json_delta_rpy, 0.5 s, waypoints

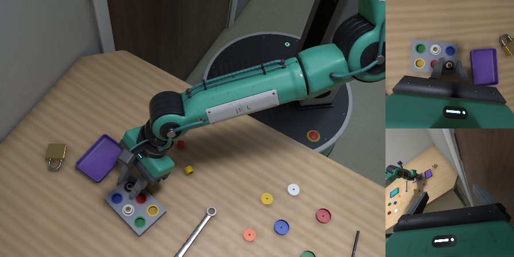R 411 26 255, 67 54 -50, 51 -83 -22, 110. L 553 548 28, 43 26 -86, 53 -85 1, 31. Camera 507 934 970, -10 -47 -88, -99 13 4

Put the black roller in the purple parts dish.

{"right": {"position": {"x": 0.1, "y": 0.0, "z": -0.1}, "rotation": {"roll": 0.1, "pitch": -0.1, "yaw": 0.0}}, "left": {"position": {"x": -0.1, "y": 0.6, "z": -0.2}, "rotation": {"roll": 0.0, "pitch": -0.5, "yaw": 0.0}, "grip": 0.00}}
